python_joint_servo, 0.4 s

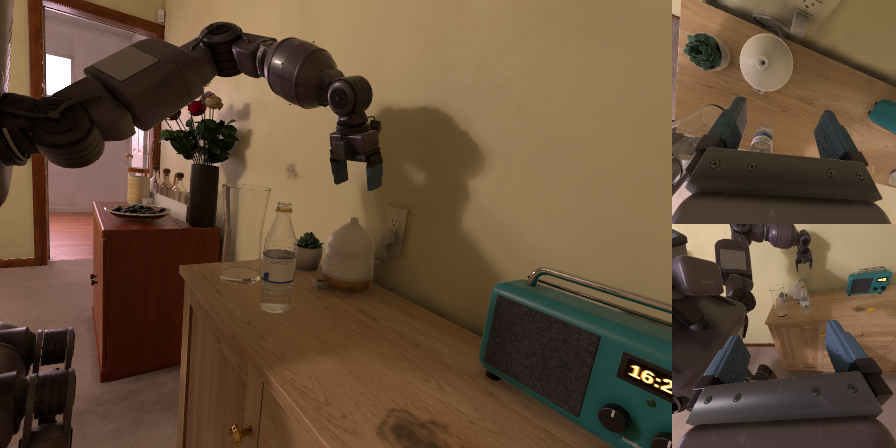R joints 70 41 13 135 -62 71 -6, 481 -118 404, -17 98 -7, 98 17 0, 94. L joints 59 137 -60 93 111 -68 -95, 463 742 268, -7 33 -94, 98 18 -1, 84. Torso joints 114. Camera 1037 247 297, -77 61 -17, 60 79 12
right.servo_j([1.218, 0.714, 0.219, 2.348, -1.080, 1.243, -0.108])
right.gripper.move(0.094)
left.servo_j([1.036, 2.400, -1.051, 1.627, 1.938, -1.194, -1.660])
left.gripper.move(0.084)
torso.move(0.114)

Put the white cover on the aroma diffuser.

left.servo_j([1.031, 2.397, -1.018, 1.626, 1.938, -1.220, -1.647])
